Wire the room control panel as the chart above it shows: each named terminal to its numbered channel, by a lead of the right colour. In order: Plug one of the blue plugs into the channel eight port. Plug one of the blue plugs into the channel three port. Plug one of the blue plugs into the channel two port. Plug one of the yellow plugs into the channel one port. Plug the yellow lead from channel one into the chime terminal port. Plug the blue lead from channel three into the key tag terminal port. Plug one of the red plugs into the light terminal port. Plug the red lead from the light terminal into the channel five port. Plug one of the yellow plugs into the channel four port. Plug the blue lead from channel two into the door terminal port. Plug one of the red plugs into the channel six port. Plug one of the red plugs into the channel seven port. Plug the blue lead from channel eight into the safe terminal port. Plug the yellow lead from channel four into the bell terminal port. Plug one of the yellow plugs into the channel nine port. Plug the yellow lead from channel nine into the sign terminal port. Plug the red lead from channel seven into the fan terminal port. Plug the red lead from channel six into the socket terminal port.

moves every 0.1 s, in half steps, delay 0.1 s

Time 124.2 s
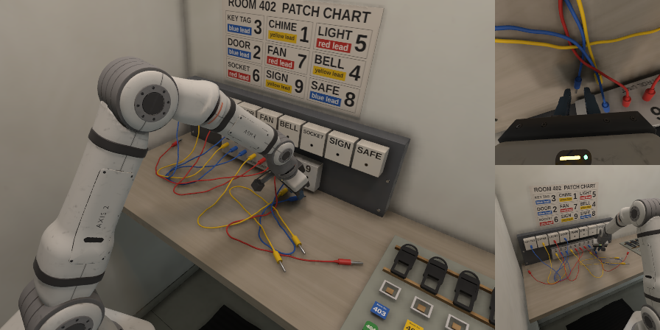C532 R539645442536587534445490583025e459544371

R497520503495514504500
R505528506
R507522505
hold
hold
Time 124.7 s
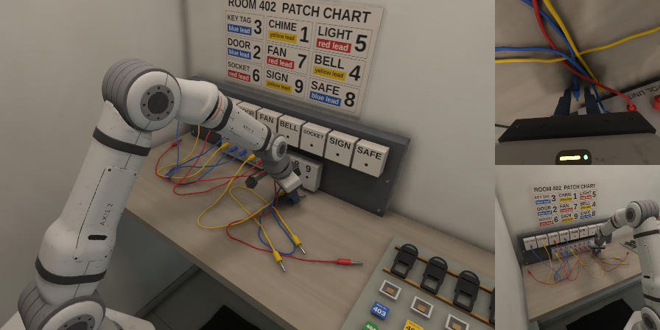C532 R538649443537589526455493589025e460546374

R502500499500500500475
hold
hold
hold
R497496500
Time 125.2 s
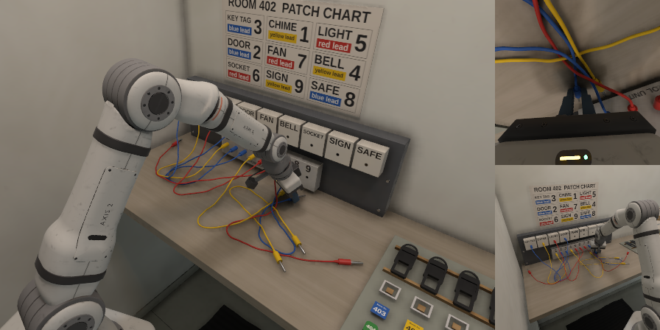C532 R538649442537589526455493589013e460546374

R492480496
R486460488
R481434477
R485418469500498500500
R509418460499490498500
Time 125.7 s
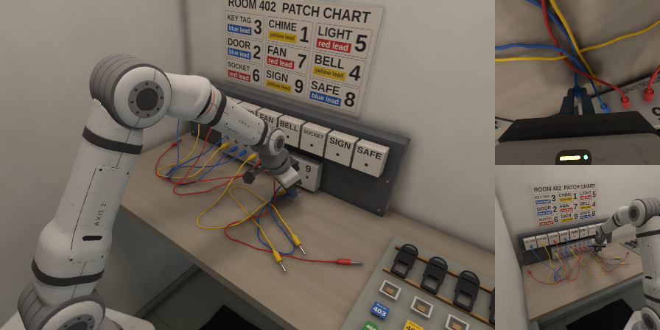C532 R536642440537589526455493589013e456543370

R538430454496480498500
R562440450496474498500
R573444447497474497500
R577446446497474497500
R579448444495474497500
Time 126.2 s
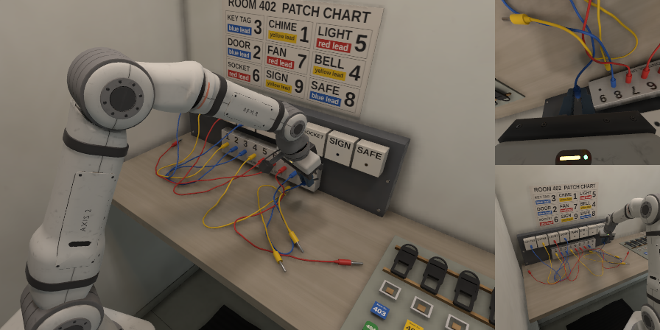C532 R545624429534589531441495580013e454539361

R578448447495472497500
R575450450496474495500
R568460466497478497500
R557472485499484498500
R546486509499492498500
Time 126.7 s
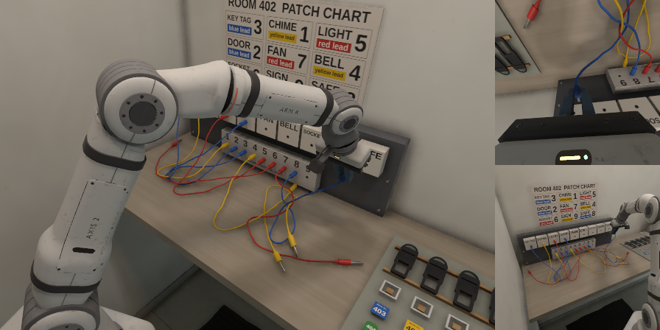C532 R564611416529589536424498565013e465543358

R533492522
R518498519
hold
hold
hold
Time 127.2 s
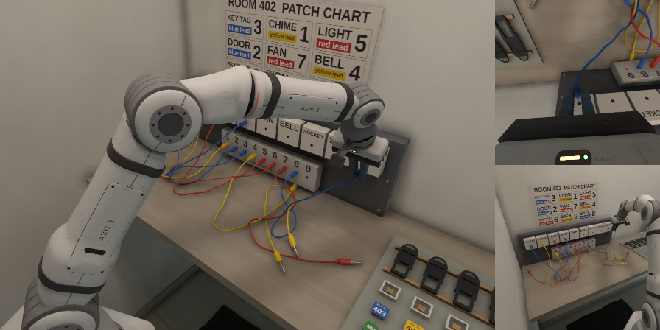C532 R572610419528589536422499562013e471547360

hold
hold
R501498502503500497500
R502498506506500495500
R503500507
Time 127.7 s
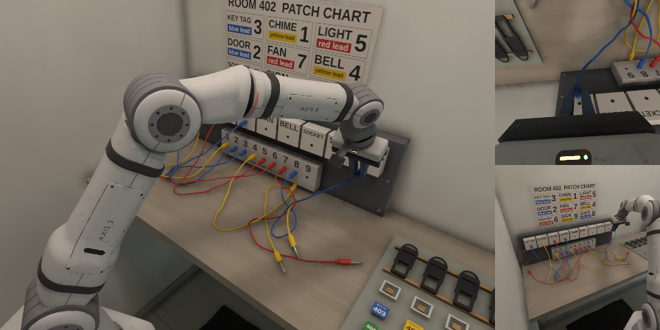C532 R572609419528589537422499562013e471547360

R506500508
R509500511500498500500
R509500511
R508500509
R508502509
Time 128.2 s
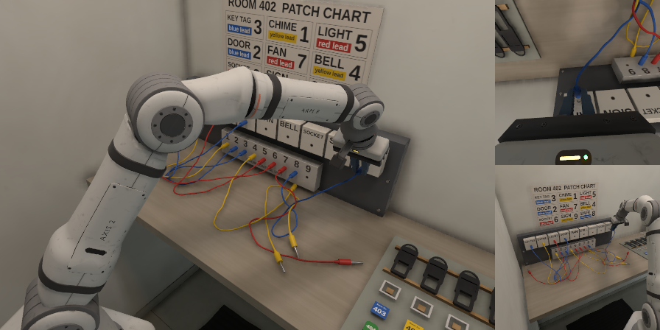C532 R573609421530587539421499562013e472547361

R508502509
R508500509
R509500511
R510502515
R512500518
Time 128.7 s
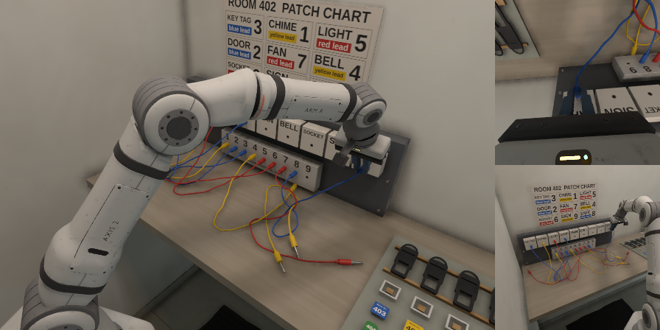C532 R574609423529588538421499561013e474549362

R515502522
R519502526
R521502529
R524502532
R524500532
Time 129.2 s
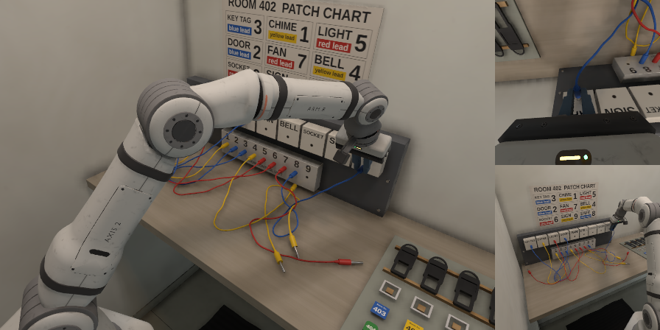C532 R575609423527589536421499562014e476551363

R516500520
R505498506
R499496498
R496496495
R495496494
